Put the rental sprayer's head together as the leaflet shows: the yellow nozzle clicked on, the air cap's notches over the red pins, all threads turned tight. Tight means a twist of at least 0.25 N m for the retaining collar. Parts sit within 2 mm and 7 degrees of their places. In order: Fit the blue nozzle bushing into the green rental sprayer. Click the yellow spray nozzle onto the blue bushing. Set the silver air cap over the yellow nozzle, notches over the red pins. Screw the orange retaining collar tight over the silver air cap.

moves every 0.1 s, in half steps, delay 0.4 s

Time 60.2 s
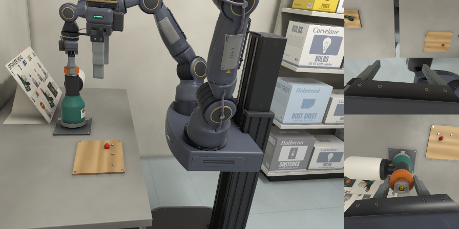C522 R399580539500600500537501407059e474504555 L463538404500600500486500599110e535492433

R504498502500486500500e497502511
R504498502500460500500
R503498503500428500500
R501498501499402499500
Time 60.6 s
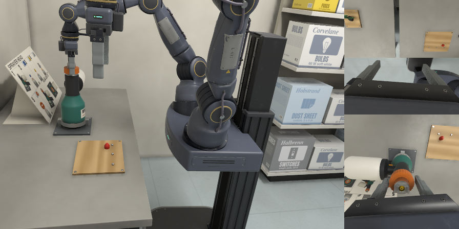C522 R399580539500600501537501407068e474504554 L463538404500600500486500599110e535492433

R501498501499390499500
R501498501500382500500
R501498501499382501500
R501498501499382501500
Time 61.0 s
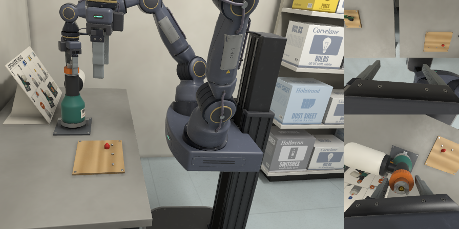C522 R399580539500600500566501425068e474505557 L463538404500600500486500599110e535492433

R501500501500380500500
R503500500500384500500
R501500501500382500500
R503498503500384500500
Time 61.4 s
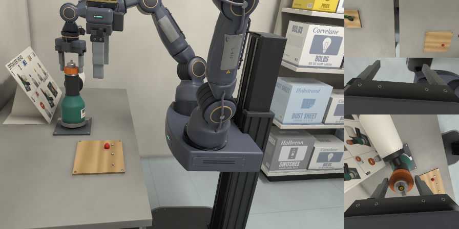C522 R399580539500600500600500499068e473505562 L463538404500600500486500599110e535492433

R503498503500380500500
R503498500500380500500
R503498500500382500500
R501498501500380500500
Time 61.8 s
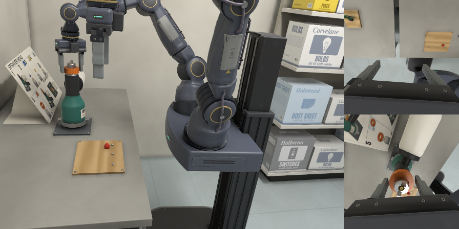C522 R399580539500600500569500573068e471506567 L463538404500600500486500599110e535492433

R501500501500384500500e486514523
R501500501500382500500
R501500501500382500500
R501498501500380500500
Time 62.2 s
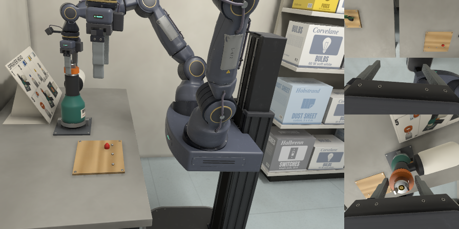C522 R399580539500600500501500600068e470508571 L463538404500600500486500599110e535492433

R503498500500382500500
R503498500500384500500
R501498501500382500500
R501498501500384500500
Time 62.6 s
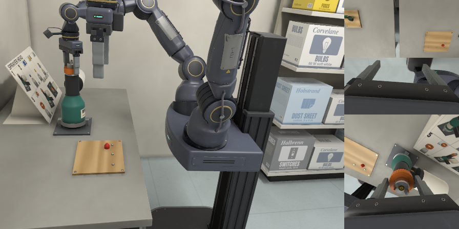C522 R399580539501600500420500560068e468510575 L463538404500600500486500599110e535492433

R503500500500382500500
R503500500500382500500
R501498501499380501500e489518521
R501498501499382501500
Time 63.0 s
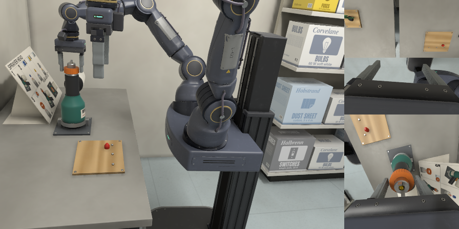C522 R399580539501600500402501481068e466513578 L463538404500600500486500599110e535492433

R501500501500382500500
R503500500500384500500
R503498500500392500500
R501498501500412500500
